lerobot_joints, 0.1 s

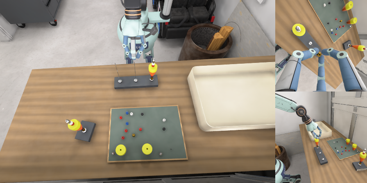R joints 4 -10 118 0 38 61, 428 -34 232, 42 -4 -91, 37 -90 21, 11, tips 0 -16 146, 9 5 144, -12 8 146. Torso joints 206. Base. Camera 842 -24 689, -46 -1 -89, 5 100 -4
{"j1.pos": 4.5, "j2.pos": -10.4, "j3.pos": 117.6, "j4.pos": 0.5, "j5.pos": 37.6, "j6.pos": 60.6, "grip.pos": 8, "thumb_x.pos": 0.0, "thumb_y.pos": -15.8, "thumb_z.pos": 146.3, "index_x.pos": 9.2, "index_y.pos": 5.4, "index_z.pos": 143.9, "middle_x.pos": -12.3, "middle_y.pos": 8.0, "middle_z.pos": 146.2, "t1.pos": 205.9, "forward.pos": 0.0, "left.pos": 0.0, "turn_left.pos": 0.0}

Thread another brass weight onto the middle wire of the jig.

{"j1.pos": 4.0, "j2.pos": -10.9, "j3.pos": 118.8, "j4.pos": 0.2, "j5.pos": 37.2, "j6.pos": 61.2, "grip.pos": 0, "thumb_x.pos": 0.0, "thumb_y.pos": -12.0, "thumb_z.pos": 144.8, "index_x.pos": 9.3, "index_y.pos": 5.5, "index_z.pos": 144.0, "middle_x.pos": -8.3, "middle_y.pos": 3.0, "middle_z.pos": 143.7, "t1.pos": 205.9, "forward.pos": -0.1, "left.pos": 0.0, "turn_left.pos": 0.0}
